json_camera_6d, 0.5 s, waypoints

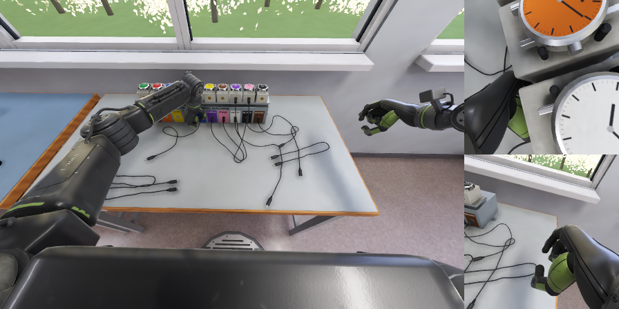R 421 -97 511, -40 38 83, 19 -85 48, 13, tips 17 27 106, 17 67 108, 6 43 74, -10 40 66, -21 39 60. L -149 -163 748, 43 24 87, 86 -38 -32, 0, tips 14 -36 106, 18 -56 109, 6 -45 63, -10 -43 56, -22 -41 51. Base. Head 1 56. Camera 559, 0 -57 -82
{"right": {"position": [0.421, -0.097, 0.511], "rotation": [-0.897, -0.349, -0.271, 0.186, -0.855, 0.485], "gripper": 0.013, "thumb": [0.017, 0.027, 0.106], "index": [0.017, 0.067, 0.108], "middle": [0.006, 0.043, 0.074], "ring": [-0.010, 0.040, 0.066], "little": [-0.021, 0.039, 0.060]}, "left": {"position": [-0.149, -0.163, 0.748], "rotation": [-0.255, -0.892, 0.374, 0.865, -0.383, -0.324], "gripper": 0.000, "thumb": [0.014, -0.036, 0.106], "index": [0.018, -0.056, 0.109], "middle": [0.006, -0.045, 0.063], "ring": [-0.010, -0.043, 0.056], "little": [-0.022, -0.041, 0.051]}, "base": [0.000, 0.000, 0.000], "head": [0.021, 0.970]}

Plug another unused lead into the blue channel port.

{"right": {"position": [0.421, -0.097, 0.512], "rotation": [-0.897, -0.349, -0.270, 0.186, -0.854, 0.486], "gripper": 0.013, "thumb": [0.017, 0.027, 0.106], "index": [0.017, 0.067, 0.108], "middle": [0.007, 0.044, 0.074], "ring": [-0.010, 0.040, 0.066], "little": [-0.021, 0.039, 0.059]}, "left": {"position": [-0.147, -0.170, 0.751], "rotation": [-0.314, -0.866, 0.390, 0.853, -0.438, -0.285], "gripper": 0.000, "thumb": [0.021, -0.061, 0.088], "index": [0.024, -0.031, 0.088], "middle": [0.006, -0.045, 0.063], "ring": [-0.010, -0.043, 0.055], "little": [-0.021, -0.041, 0.052]}, "base": [0.000, 0.000, 0.000], "head": [0.021, 0.969]}
